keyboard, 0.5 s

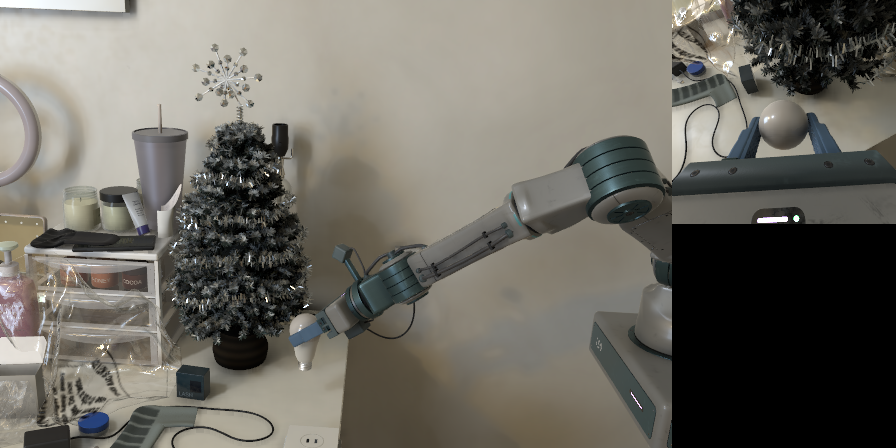R -32 538 1107, -71 62 34, 43 0 90, 55. Camera 668, 1 29 96, 100 -4 0

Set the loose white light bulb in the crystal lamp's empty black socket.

> a1 r44 x5
